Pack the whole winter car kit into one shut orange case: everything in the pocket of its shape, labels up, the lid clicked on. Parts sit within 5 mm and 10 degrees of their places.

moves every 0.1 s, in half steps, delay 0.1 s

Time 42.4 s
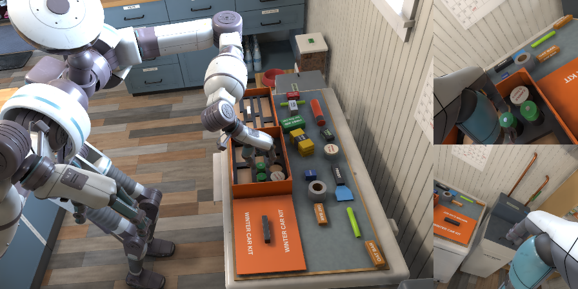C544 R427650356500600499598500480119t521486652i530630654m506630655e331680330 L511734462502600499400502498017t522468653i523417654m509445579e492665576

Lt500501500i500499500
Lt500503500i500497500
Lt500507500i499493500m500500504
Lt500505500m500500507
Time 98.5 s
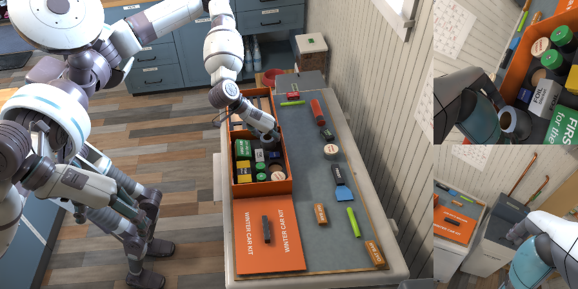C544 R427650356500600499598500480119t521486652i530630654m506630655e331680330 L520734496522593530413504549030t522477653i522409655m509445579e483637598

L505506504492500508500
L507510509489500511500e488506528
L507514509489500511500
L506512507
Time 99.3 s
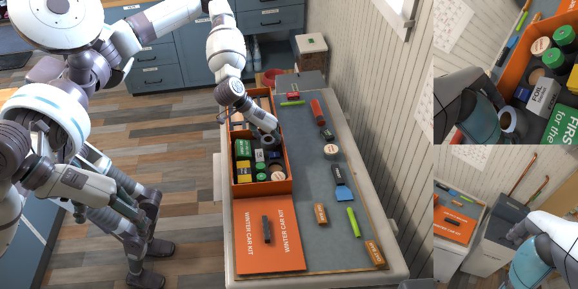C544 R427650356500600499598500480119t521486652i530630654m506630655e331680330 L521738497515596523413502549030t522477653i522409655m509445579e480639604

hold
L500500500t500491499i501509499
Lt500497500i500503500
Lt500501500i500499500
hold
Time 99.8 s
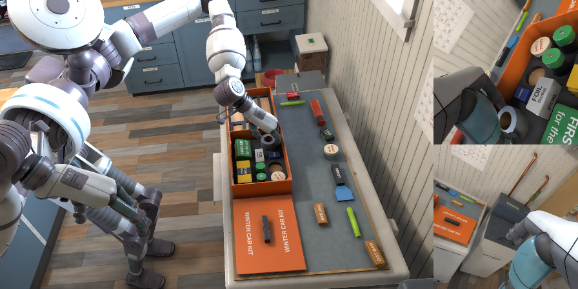C544 R427650356500600499598500480119t521486652i530630654m506630655e331680330 L521738497515596523413502549033t521479653i522407655m509445579e480639604

Lt500501500i500499500
Lt500501500
Lt500503500i499497500
Lt500505500i499494500m500501504
Lt500503500i500495500m500502508
Lt500501500m500502509
Lt500499500m500500508
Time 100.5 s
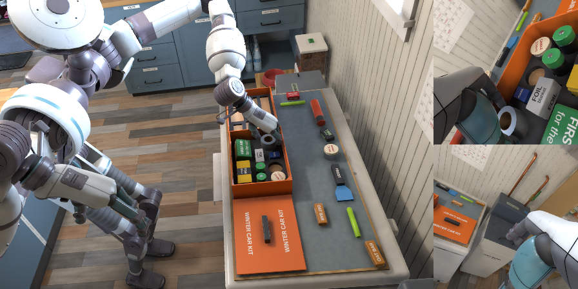C544 R427650356500600499598500480119t521486652i530630654m506630655e331680330 L521738497515596523413502549038t521483653i521402655m509447586e480639604

L500490500m500499506
L500478500m500499505
L500466500
L498458499e491470505
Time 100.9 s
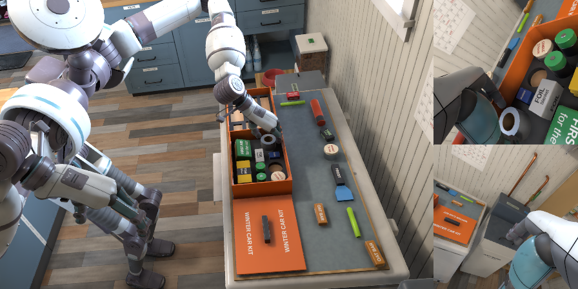C544 R427650356500600499598500480119t521486652i530630654m506630655e331680330 L521734497515596523413502549038t521482653i521402655m509446592e480637604

L500454500
L500456500
L500470500
hold
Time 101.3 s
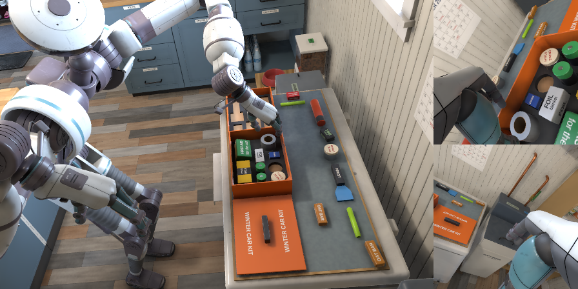C544 R427650356500600499598499480119t521486652i530630654m506630655e332680330 L520725496515596522413502549038t521482653i521402655m509446593e478632606

hold
hold
L494500499497508501500t500498500i500502500
L487500499497518503500t500495500i500505500
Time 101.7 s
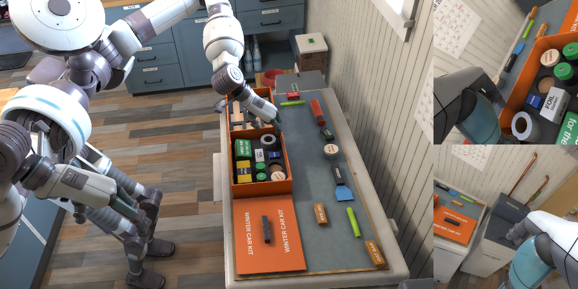C544 R427651356500600499598500480119t521486652i530630654m506630655e332680330 L520725496515596522414502551038t521482653i521402655m509446593e477632607

L481502498494526504500i500505500e482500532
L477502497493530506500t500496500i500506500
L476502496492534508500t500496500i501506500
L474504495493536510500i501506500
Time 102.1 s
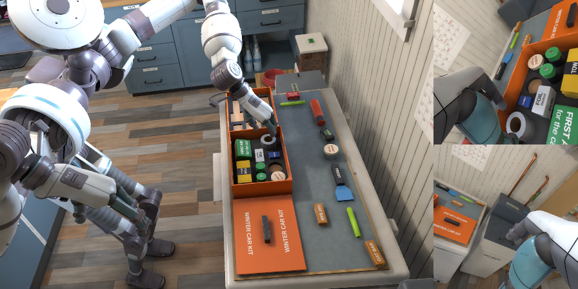C544 R427650356500600499598500480119t521486652i530630654m506630655e331680330 L515726495515598515427501568029t521477653i522409655m509446593e474633613

L475502493493534510500t500496500i501506500
L475502493493534510500t500496500i500506500e483496525
L474504495493536510500t500496500i500506500e484488517
L474502495494536508500t500496500i500506500e487486510
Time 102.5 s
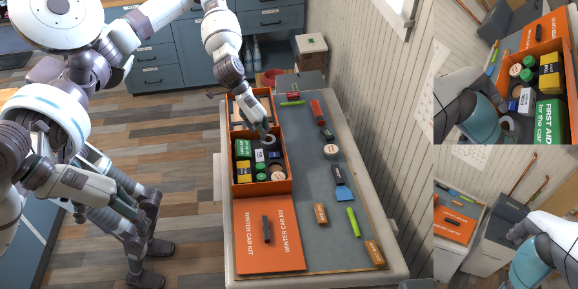C544 R427650356500600499598500480119t521486652i530630654m506630655e331680330 L510726494512599507447500585021t521472653i523416655m509446593e470632618

L475502493495534511500t500496500i501506500
L476500494495534511500t500496500i501506500e494500508
L476502494495534511500t500495500i501506500e498520510
L476504494497534512500t500495500i501506500e502520505
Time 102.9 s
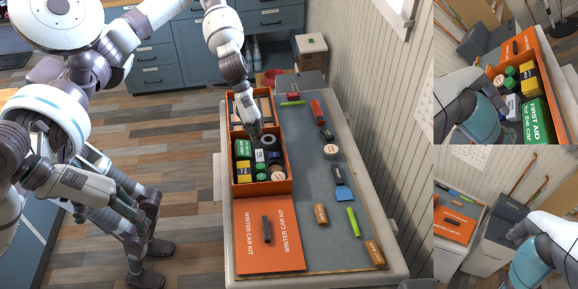C544 R427650356500600499598499480119t521486652i530630654m506630655e331679330 L504726492507600502469500595013t521468653i524423655m509446593e468632620

L476504494498532510500t500495500i501506500
L481500494499528508500t500495500i501506500
L485500496499522508500t500495500i501506500
L486502496499516506500t500495500i500506500
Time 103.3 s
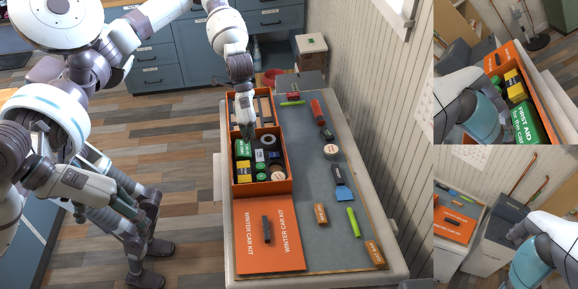C544 R427650356500600499598500480119t521486652i530630654m506630655e331680330 L500727491501600500489500599003t522462653i525430655m509446593e469636620

L493502497500510504500t500495500i500505500
Lt500495500
Lt499495500
Lt499495500
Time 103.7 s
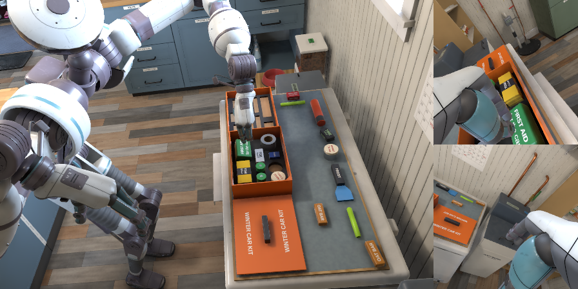C544 R427650356500600499598500480119t521486652i530630654m506630655e331680330 L499727491499600500493500600000t522456653i525435655m509446593e470637620

Lt500495500
Lt500495500
Lt500498499i500502499
L499498502498500499500t501495498i501506498m500500499
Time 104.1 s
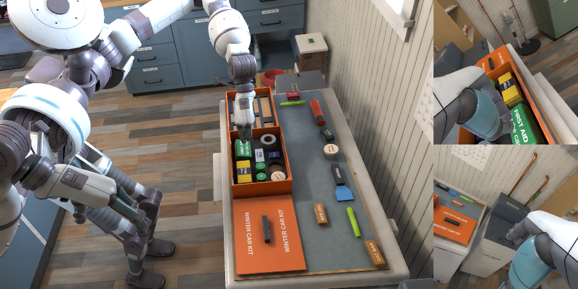C544 R427650356500600499598500480119t521486652i530630654m506630655e331680330 L499727491499600500493500600000t521452654i525434655m509446593e470637620

L497498501t501496499i501505499m500500496
L497514501499498497500
L498532499m500500496e506502492
L500538500500500500500m500500497
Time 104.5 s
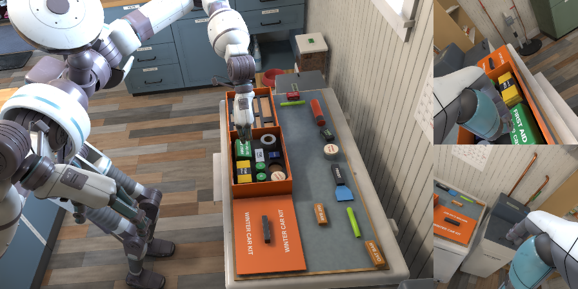C544 R427650356500600499598500480119t521486652i530630654m506630655e331680330 L498730491500600499493501600000t521452654i525435655m509446589e470638620

L503530499m500500497
L500520500
L497514501t500497499i500503499
L496510500
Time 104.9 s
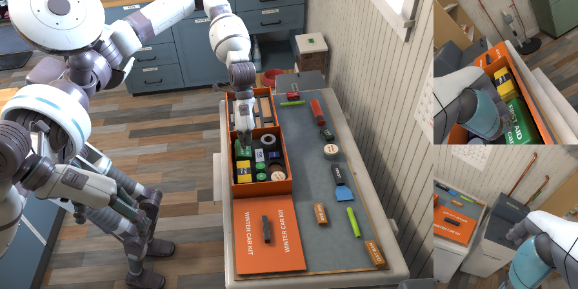C544 R427650356500600499598500480119t521486652i530630654m506630655e332680330 L498735491500600499493501600000t521452654i525435655m509446586e471640619

L496510500t501496498i501505498
L493512501t501491497i501509497m500500498
L490514502t501490497m500500496
L488516503i501509497
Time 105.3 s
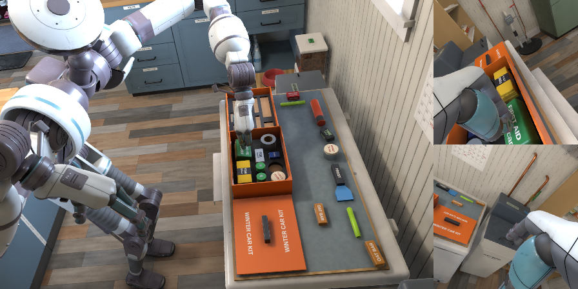C544 R427651356500600499598500480119t521486652i530630654m506630655e331680330 L498735490501600498493502600000t521451653i525436655m509446584e471640619

L488520503m500500496
L490522502m500499497
hold
L490514502m500499498
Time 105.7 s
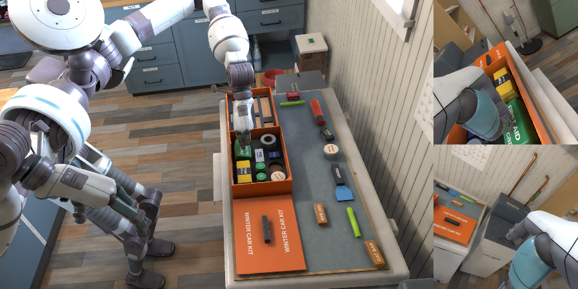C544 R427650356500600499598500480119t521486652i530630654m506630655e331680330 L498735490501600498492502600000t521451653i525437655m509445580e471640620

L490504502
L492490503e497490501
L495476502e496480498
L498462499
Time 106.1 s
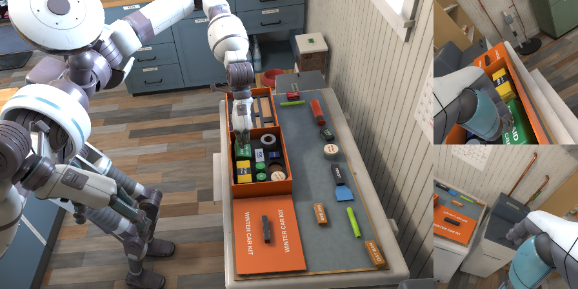C544 R427650356500600499598500480119t521486652i530630654m506630655e331679330 L497732491500600499493501600000t521451653i525436655m509444579e470638620

L498460499
L500472500
hold
hold
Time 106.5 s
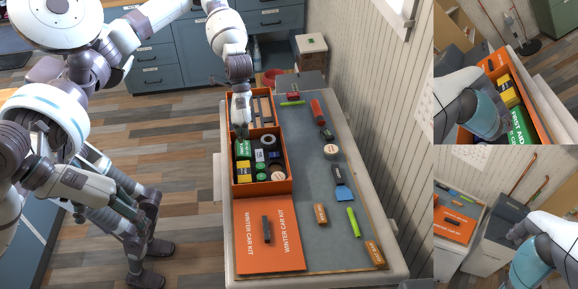C544 R427650356500600499598500480119t521486652i530630654m506630655e331680330 L496727491500600499493501600000t521451653i525436655m509444579e469636621

Lt501494498i501506498m500499499
L498502499500498500500t501498499i501502499m500500501
L487506499500490500500m500501503
L476512496500482500500t501498499m500501505
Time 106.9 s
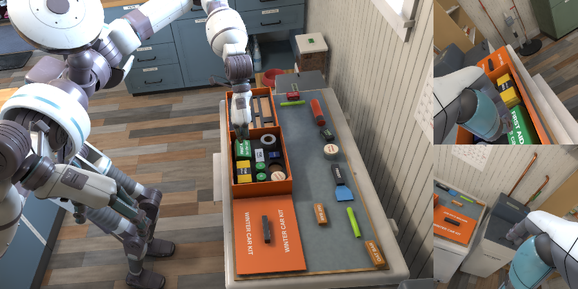C544 R427650356500600499598500480119t521486652i530630654m506630655e331680330 L495727491500600499490501599000t521452653i526435655m509445579e469636621

L471520496m500501505
L472524499e502496496
L480526500500498500500
L489524500m500500501
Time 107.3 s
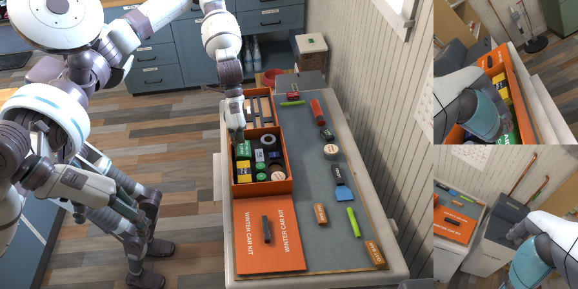C544 R427650356500600499598500480119t521486652i530630654m506630655e331680330 L490732490500600499484501599000t521452653i526436655m509446584e469635620

L496522500500500500500
L498516499i500502500
L502514501t501497499i501503499m500500501
L504516502t501493498i501507498m500500499
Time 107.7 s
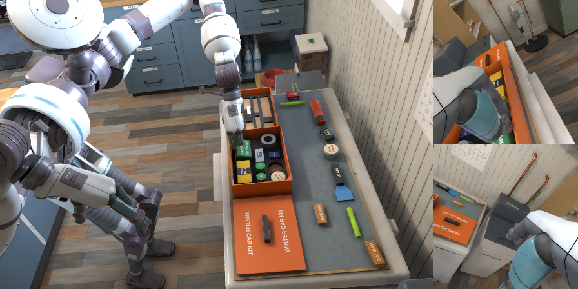C544 R426650356500600499598499480119t521486652i530630654m506630655e331680330 L489734490501600499484501599000t520451652i526435655m509445585e470636620

L506516501t501492498i501509497m500499497
L506518501i501508497m500500496
L506520501t501493497m500500496
L506522501m500499497
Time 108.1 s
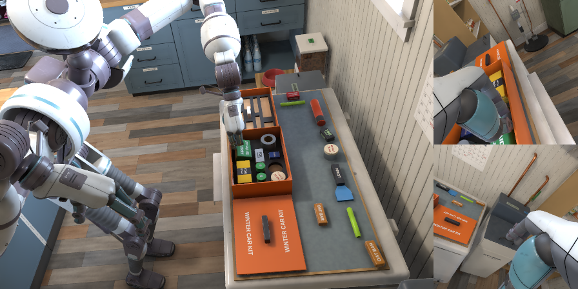C544 R426650356501600499598499480119t521486652i530630654m506630655e331680330 L489734490501600500484501599000t521451652i526436655m509445581e470636620

L504526500
L503528499t501492498m500499498
L503530499i500508498m500500499
L502532501
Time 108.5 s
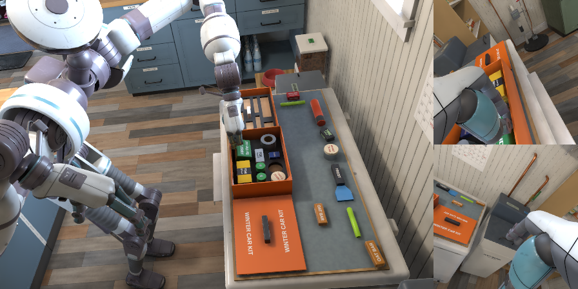C544 R426650357501600499598499480119t521486652i530630654m506630655e331680330 L489734490501600500484500599000t520451652i526437655m509444579e470636619

hold
hold
L504528500i502508497
L504520500i502507497
L506508501t502493498
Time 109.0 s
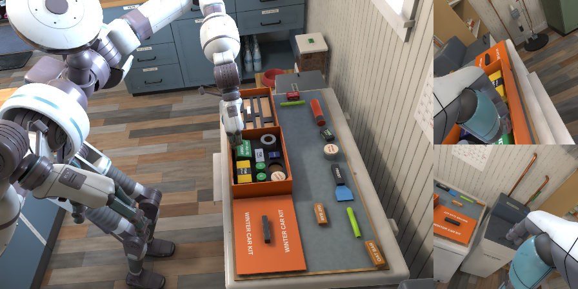C544 R426650356501600499598499480119t521486652i530630654m506630655e331680330 L489734490501600500484500599000t520451652i526437655m509444579e470636620

L509492499e496494505
L513472499t501494498i501506498e492486508
L515454500t501497499i501503499m500500499e490482509
L515452500t501500500i500500501m500500501e491480507
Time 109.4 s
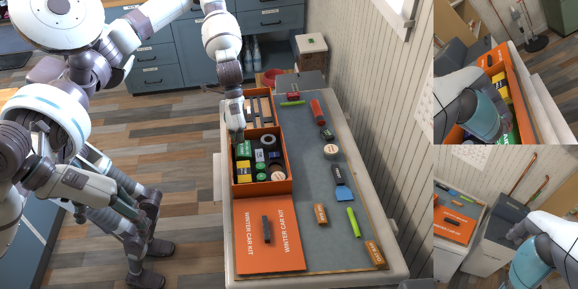C544 R427650356500600499598500480119t521486652i530630654m506630655e331679330 L492729490500600499484501599000t520451652i527436655m509444579e469634621

L514462502m500501503
L509480499m500501505
L504492500m500501505
hold
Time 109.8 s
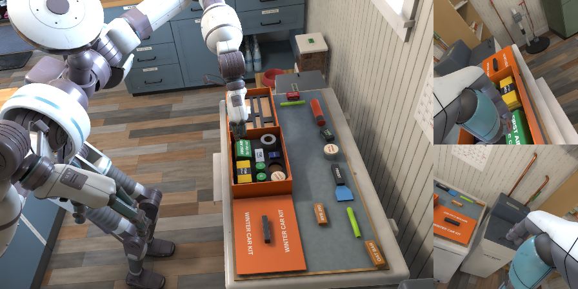C544 R427650356500600499598499480119t521486652i530630654m506630655e331680330 L494723490500600499484501599000t521452652i526435655m509445583e468632621

hold
Lm500500501
Li500502499
L500502500502496501500t500502500i500498500m500500501
L503502499503488499500t500514501i498484502m500500504
L505500498504478500500t500529502i497471502m500500507
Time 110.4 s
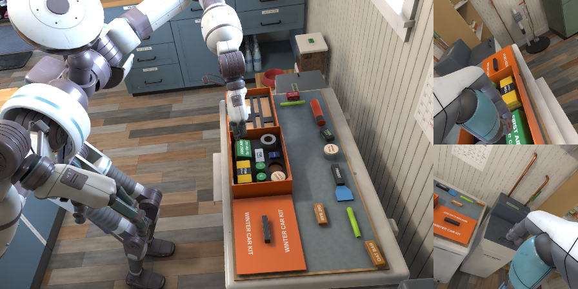C544 R427650356500600499598500480119t521486652i530630654m506630655e331679330 L494723490500600500482500598000t521453652i526434655m509445585e468631621

L505500498506472501500t500530500i496470500m500500507
L505500498508468501500t501520500i497479498e507474479
L506500501509466504500
L507500499507466503500
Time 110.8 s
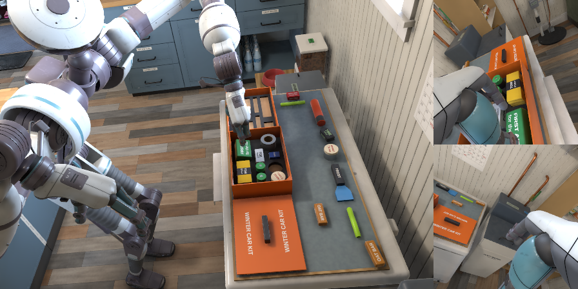C544 R427650356500600499598500480119t521486652i530630654m506630655e331680330 L495724490498600504462495592039t521483653i522403655m509445593e469627617

L507500499507466503500
L506502501507466503500t500499500
L508500501507466503500i500501500
L507502499507466503500e514488473
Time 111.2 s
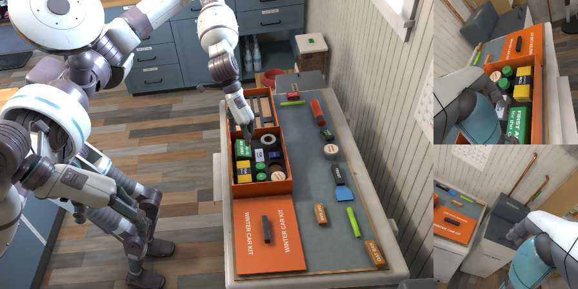C544 R427650356500600499598500480119t521486652i530630654m506630655e331680330 L496724491493599509440489579041t521484653i522400655m509445593e471626614

L507502499507466505500
L506500501507466505500
L508502501508466508500
L508500501506466507500e512486468
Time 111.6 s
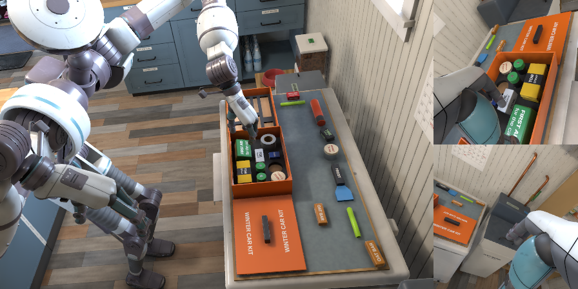C544 R427650356500600499598500480119t521486652i530630654m506630655e331680330 L497724491486598511423483561040t521483653i522401655m509445593e474624608

L506502501506466507500
L506500501506468507500
L506502501504468506500
L508502501504468506500
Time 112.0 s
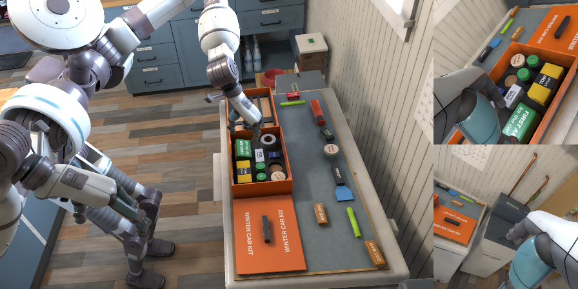C544 R427650356500600499598500480119t521486652i530630654m506630655e331679330 L498724491478597510411476540040t521483653i522401655m509445593e476622603

L507504503504470506500e508492482
L506504502503472508500e507490479
L506508501501470507500
L506514501501470507500
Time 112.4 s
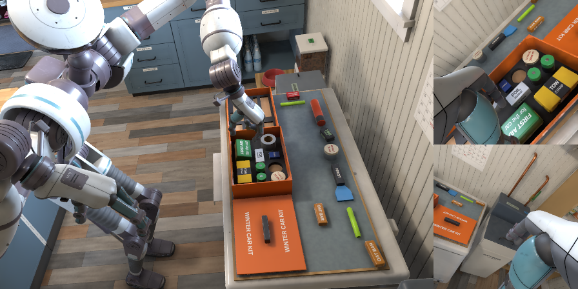C544 R427650356500600499598500480119t521486652i530630654m506630655e331679330 L499725491471595506406470518040t521483653i522401655m509445593e478621600

L506522502501474507500
L504528502502478505500
L504536502501484503500
L502530501499492502500
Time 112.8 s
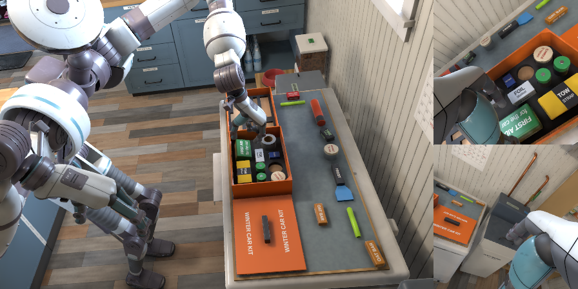C544 R427650356500600499598500480119t521486652i530630654m506630655e331680330 L500730491466594501406466501040t521483653i522401655m509445593e480625597

L500516500
hold
hold
hold
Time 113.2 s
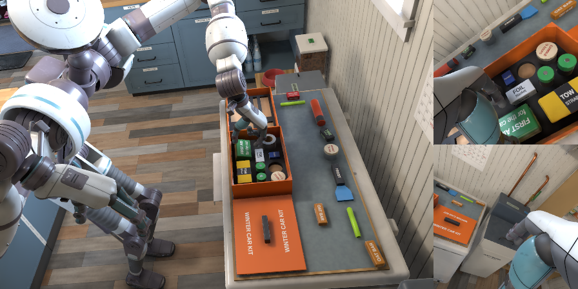C544 R427650356500600499598500480119t521486652i530630654m506630655e331679330 L500733491465594499406465499040t521483653i522401655m509445593e481626597

L496514500e502502494
L493526501e505508493
L491528501501498503500e507508490
L494520499e506510492
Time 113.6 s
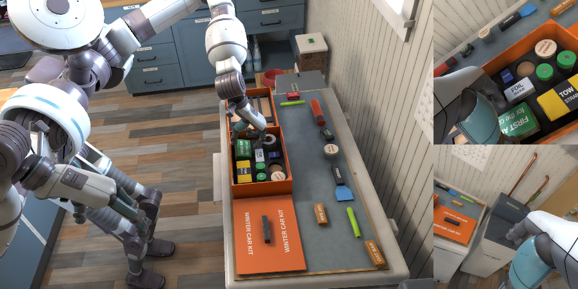C544 R427650356500600499598500480119t521486652i530630654m506630655e331679330 L499736491465594499406465499040t521483653i522401655m509445593e481627596

L496514500
hold
hold
hold
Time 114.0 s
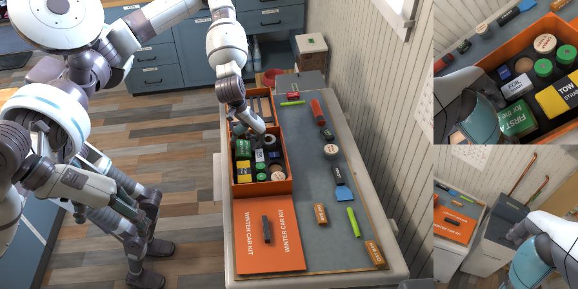C544 R427650356500600499598500480119t521486652i530630654m506630655e331680330 L499738491464593499407464498040t521483653i522401655m509445593e482628595

Lt500497500i499503500
Lt500495500i500505500
Li500505500
Lt500501500i501506500
Li500506500
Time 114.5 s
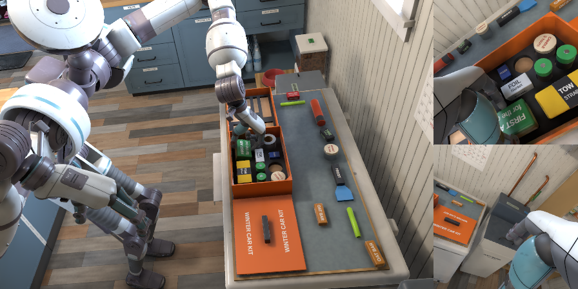C544 R427650356500600499598500480119t521486652i530630654m506630655e331680330 L499738491464593500407464498034t521480653i522406655m509445593e482628595

Lt500500499i500501500
Lt500494499i500504499m500500499
Lt501488499i501508498m500501496
Lt501487499i502511498
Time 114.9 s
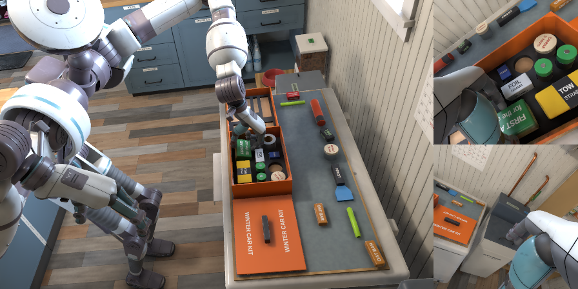C544 R427650356500600499598500480119t521486652i530630654m506630655e331680330 L499738491464593500407464498033t521480653i522408655m509446592e482628595

Li501511498m500500496
Lt500488499i501512498m500500496
Lm500500496
Lm500500496
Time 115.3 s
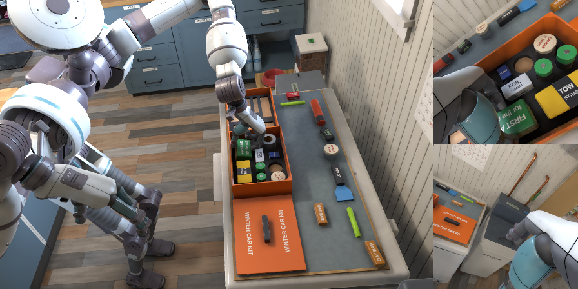C544 R427650356500600499598500480119t521486652i530630654m506630655e331680330 L499738491464593499407464498031t521479653i522409654m509446586e482628595

L502500501m500500496
L504500502498500499500
L504500502499500497500m500500496
L502502501500500496500t501489499i501510499
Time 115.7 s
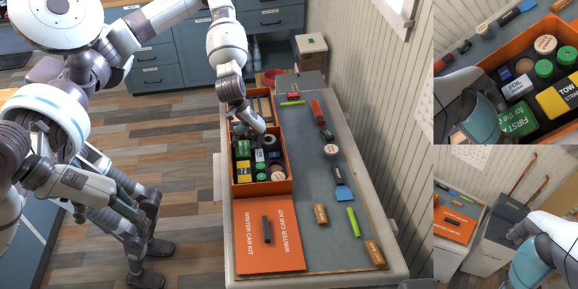C544 R427650356500600499598500480119t521486652i530630654m506630655e331680330 L499738492465594499406465498018t522470652i523417653m509446582e482628596

L498500499501500494500t501494499i501507499m500499497
L494500499499500491500t501495499m500498498
Lt500495499i501508499
L496502500t500496500i501508499
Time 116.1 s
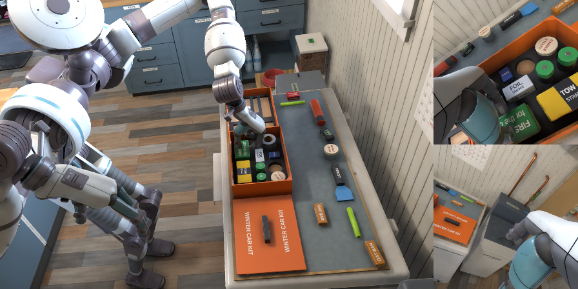C544 R427650356500600499598500480119t521486652i530630654m506630655e331680330 L499738491469595499405469498011t523463651i523420653m509444579e482628596

L497502501500502500500t500497500
Lt500496500i501509499
Li501509498
L498500499500500500500t500497499i502509498
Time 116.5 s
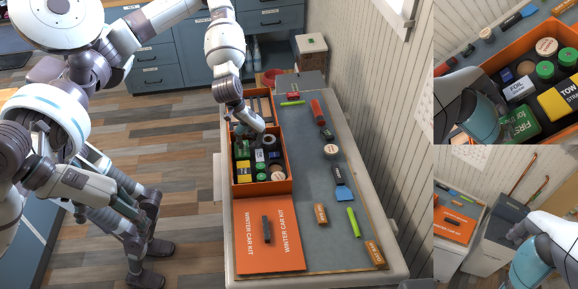C544 R427651356500600499598500480119t521486652i530630654m506630655e331680330 L500738492470595499405470498006t523459651i523422654m509444578e482628596

hold
Lt500497499i501509498
Lt500498500
hold
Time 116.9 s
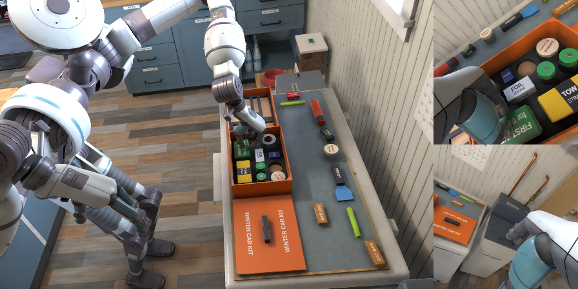C544 R427650356500600499598500480119t521486652i530630654m506630655e331680330 L500738492470595499405470498001t523456650i524425653m509444578e481628596

L496502500
hold
Lt499504501i500503500m500501502
Lt499514502i499491501m500502505
Lt499523502i498480501m500503509
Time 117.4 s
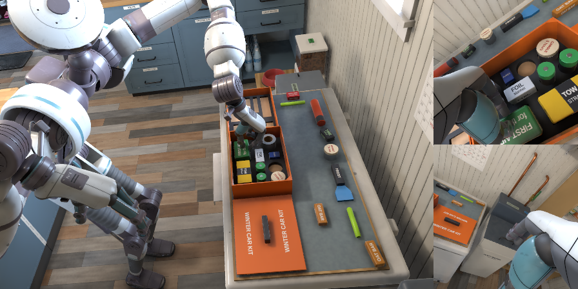C544 R427650356500600499598500480119t521486652i530630654m506630655e331680330 L500738492470595499405470498003t522457651i524424654m509445579e481628596

Lt499522502i498479501m500501508
Li498484500m500500508
Li499494500m500499506
hold
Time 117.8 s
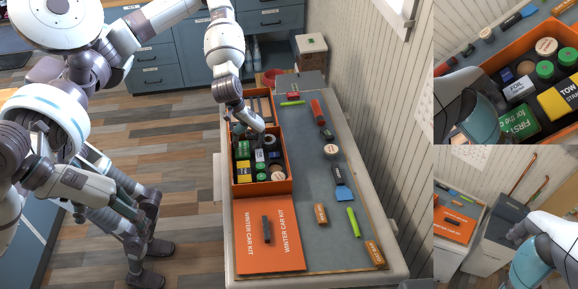C544 R427650356500600499598500480119t521486652i530630654m506630655e331680330 L499738492470595499405470498036t521480653i521402655m509446590e481628596

Li500501500
hold
hold
L500488500
L500472500
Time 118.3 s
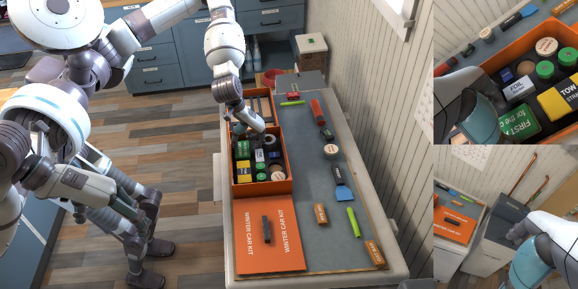C544 R427650356500600499598500480119t521486652i530630654m506630655e331680330 L500738492470595499405470498037t521482653i521403655m509446592e481628596

L503454499
L505440498e486466507
L521442496502500496500e488464502
L544452493502500494500e494474493
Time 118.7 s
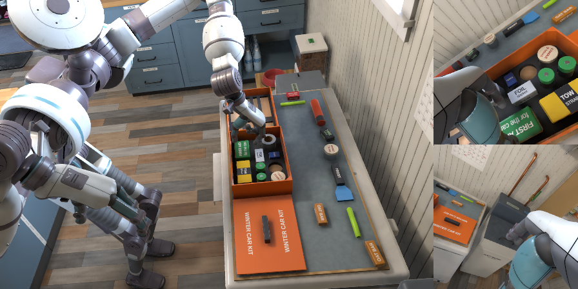C544 R427650356500600499598500480119t521486652i530630654m506630655e331679330 L501728491470595499405470498037t521482653i521403655m509446592e479622598

L570472489505502493500e504486480
L594484484505502489500e512494468
L603498483506500487500e517502460
L603506483506500485500e519506456
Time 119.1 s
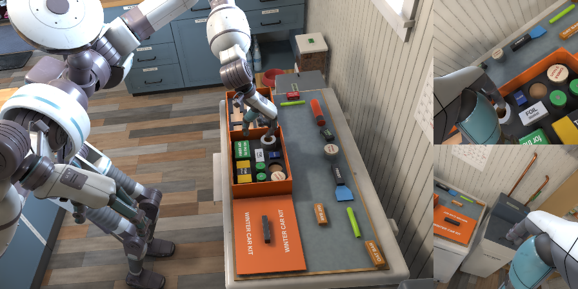C544 R427650356500600499598500480119t521486652i530630654m506630655e331679330 L517722489476597502403476498037t521482653i521403655m509446592e481620592

L603512483506502485500e520510452
L601516482504502485500e520514452
L602518485504500485500e520516454
L602522485504500485500e520522452
